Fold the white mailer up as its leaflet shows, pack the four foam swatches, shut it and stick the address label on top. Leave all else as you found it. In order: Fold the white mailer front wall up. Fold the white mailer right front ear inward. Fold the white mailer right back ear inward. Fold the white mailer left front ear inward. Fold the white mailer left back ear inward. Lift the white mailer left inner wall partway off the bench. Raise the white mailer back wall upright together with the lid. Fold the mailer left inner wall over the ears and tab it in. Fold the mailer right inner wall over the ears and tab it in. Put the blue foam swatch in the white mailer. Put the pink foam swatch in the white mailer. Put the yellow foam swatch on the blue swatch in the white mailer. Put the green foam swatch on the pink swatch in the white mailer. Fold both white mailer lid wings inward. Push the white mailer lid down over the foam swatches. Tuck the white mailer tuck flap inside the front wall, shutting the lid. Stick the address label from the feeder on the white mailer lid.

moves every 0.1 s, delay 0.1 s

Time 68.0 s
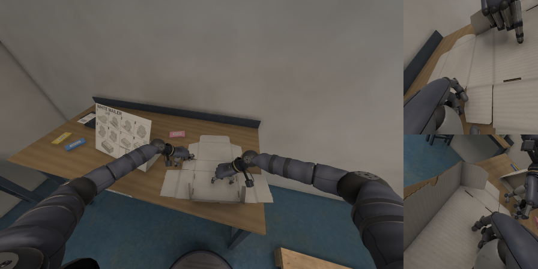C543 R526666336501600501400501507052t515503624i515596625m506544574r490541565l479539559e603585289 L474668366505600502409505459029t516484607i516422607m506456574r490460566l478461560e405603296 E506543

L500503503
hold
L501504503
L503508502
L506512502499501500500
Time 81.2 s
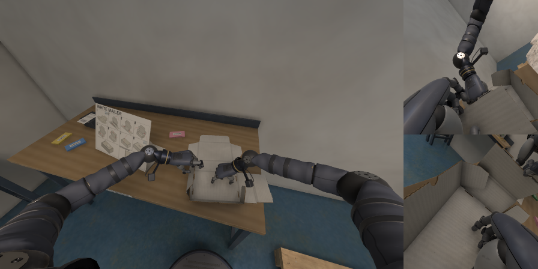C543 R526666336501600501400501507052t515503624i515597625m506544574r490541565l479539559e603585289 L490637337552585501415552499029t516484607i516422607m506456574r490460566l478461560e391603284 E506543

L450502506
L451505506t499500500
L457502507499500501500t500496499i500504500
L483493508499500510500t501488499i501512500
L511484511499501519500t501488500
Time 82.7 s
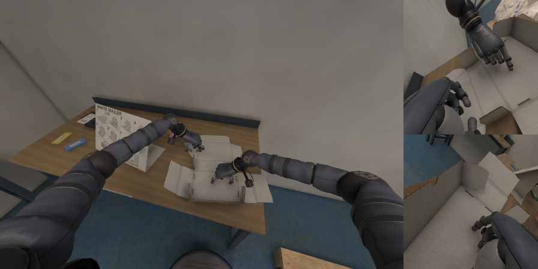C543 R526666336501600501400501507052t515503624i515597625m506544574r490541565l479539559e603585289 L489646369500600499400500503009t517471606i518436607m506457574r490460566l479461559e418590312 E506543

Lt500500501i499499500m500500501r500500501l501500500
L501503503t500501501m500500501r500500501l500500501
L501505503t500501501i499498501
L501515504i500500501
L500526504499501501500
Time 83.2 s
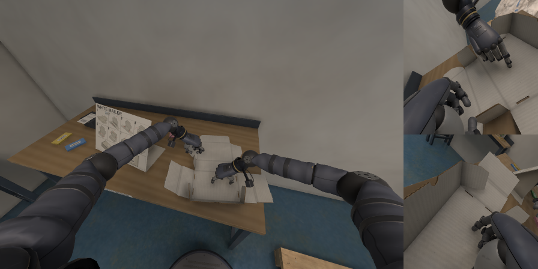C543 R526666336501600501400501507052t515503624i515597625m506544574r490541565l479539559e603586289 L490648369500600500400500503009t517470607i518436607m506457574r490459566l478461560e419592312 E506543

L501529503
L501524503500500500500t500496500i500504500
L500515503t500495500i500505500
Li500505500
Li501505500
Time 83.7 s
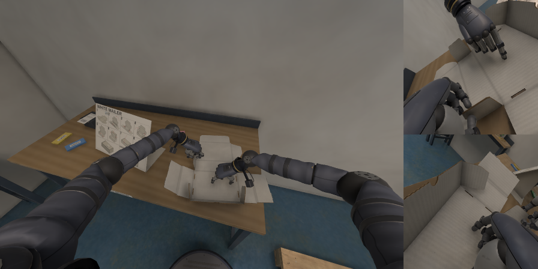C543 R526666336501600501400501507052t515503624i515597625m506544574r490541565l479539559e603586289 L490658369500600500400500504002t517466607i518440608m506457574r490459566l478461560e423596311 E506543

Li501505500
Lt500499500i501505500
Lt500498500i500505500
Lt500497500i500505500
Lt500496499i500503499
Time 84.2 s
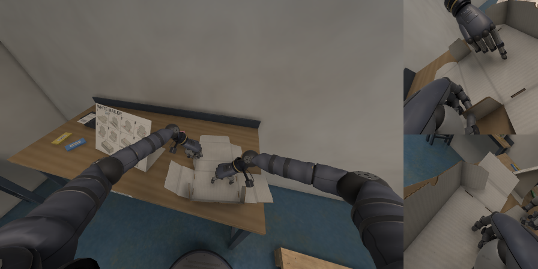C543 R526666336501600501400501507052t515503624i515597625m506544574r490541565l479539559e603586289 L489658369500600500400500504000t517463607i519447609m506457574r490459566l478461560e422596311 E506543

Lt501498498i501503498l501500499
Lt501493495i502508494m500500498r500500497l501500498
Lt502487491i503514490m500500497l501500497
Lt502486491i503515489m500500497r500500497
L500500499501500500500t502485491i502515489m500500497r500500497l501500497
L499497496502500500500m500500497r500500497e486497497
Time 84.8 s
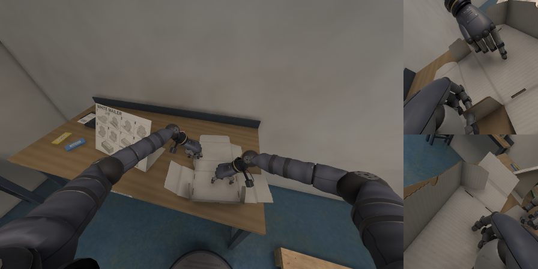C543 R526666336501600501400501507052t515503624i515597625m506544574r490541565l479539559e603586289 L490658369500600500400500504000t518462606i520448608m506457571r490460563l479461557e422596310 E506543

L499496492503500500500m500500497r500500497l501500498
L499497489504500500500m500500497r500500497l500500498
L499497485504500500500
L498498482505500501500m500500497r500499497l500500498
L498501478506500501500
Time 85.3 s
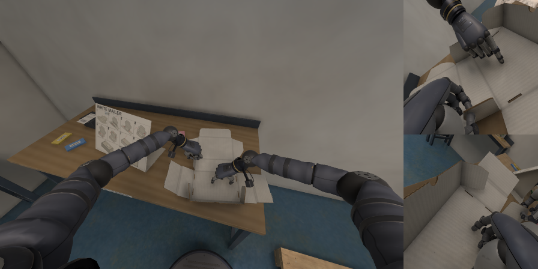C543 R526666336501600501400501507052t515503624i515597625m506544574r490541565l479539559e603586289 L489654363501600509400500504000t517462606i519448608m507456567r490460559l479461554e411595306 E506543

L498504476506500500500
L498507475505500500500m500499498r499499499l500499499
L497510475505500500500
L498513477506500501500
L498515480505500501500m500499499r500499499l500499499
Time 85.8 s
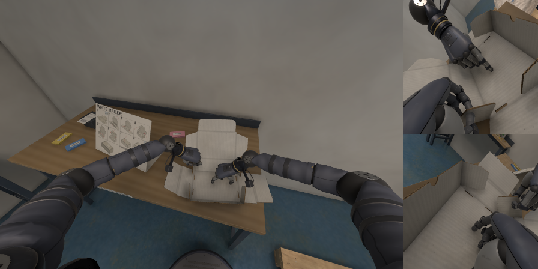C543 R526666336501600501400501507052t515503624i515597625m506544574r490541565l479539559e603586289 L489654353502598521400501503000t517462606i519448608m507456564r490458557l479460552e402597300 E506543

L498516484504500500500
L498515488503500500500
L498514491503500501500
R506520498 L499513493502500501500
R505498497498500496500t500495501i500499501 L499512495
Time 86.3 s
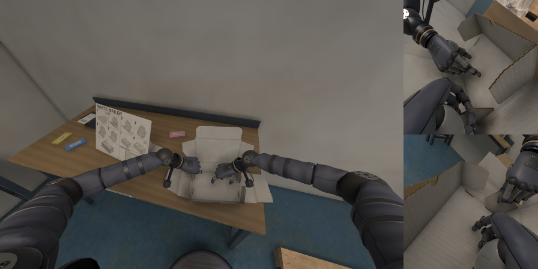C543 R526666336501600501400501507052t515503624i515597625m506544574r490541565l479539559e603586289 L488658345502595530400501503000t518462606i519448607m507455563r490458556l478459551e397599294 E506543

R504472496498501498500t501489500i501504500r500499501e513478500 L499511498
R501449497500506501500t500487499i501508499m500500501l500500501e520468498 L498508500500500501500
R502444495501512502500e523467493 Le500498501
R505460493501521501500i500504499 L498505499
R508477492500530501500e522487481
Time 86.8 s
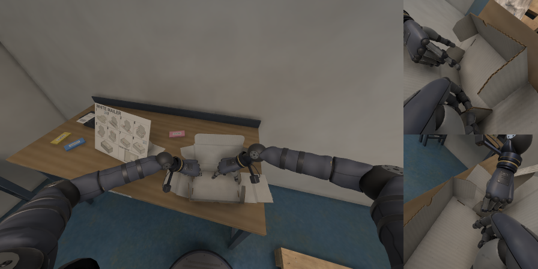C543 R527648332500600500401500515069t515490623i515605624m506544574r490540566l478539560e611574286 L488659342502595532400501504000t518462606i519448607m507455563r490458556l478459551e396599291 E506543

R509488490500534502500e521504475
R509491491501535502500e516513475
R509494492502535502500
R508496492502535502500t500503501i500497501
R507498492502535501500
